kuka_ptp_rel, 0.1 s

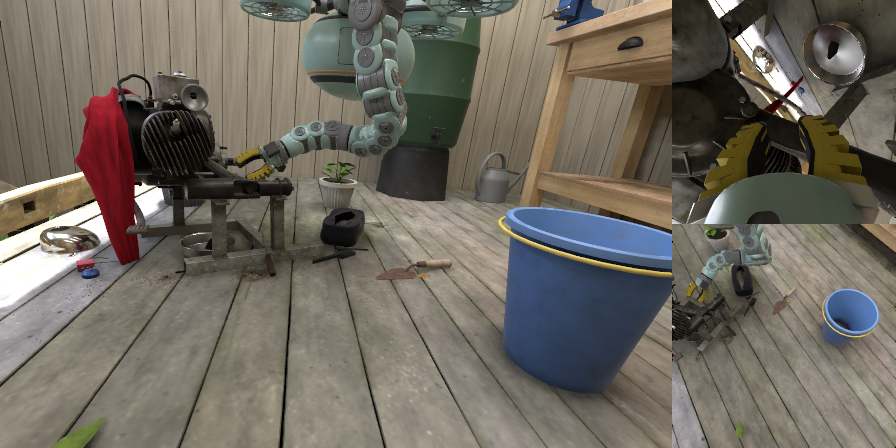R joints 130 -5 22 29 86 -17 -111, 148 -305 240, 26 -82 -51, 39 57 -73, 33. Torso joints 16. Camera 1155 -158 403, -95 12 -29, 9 99 9

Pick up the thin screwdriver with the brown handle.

PTP_REL {A1 -0.38, A2 -1.25, A3 -0.25, A4 0.92, A5 -2.58, A6 1.90, A7 0.86}
GRIP(31.8)
SET_torso({t1 0.8})
